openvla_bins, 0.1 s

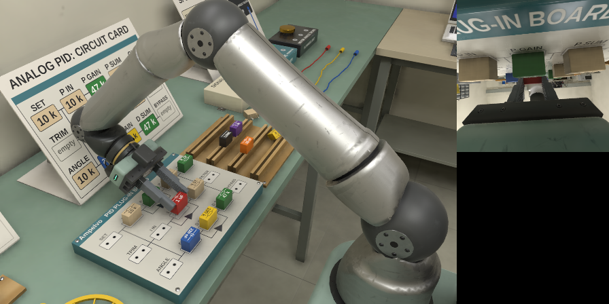R -104 89 830, 76 65 -5, 48 -51 72, 36. Camera 587, 0 -82 -58

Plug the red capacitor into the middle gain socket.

128 130 129 128 128 128 1
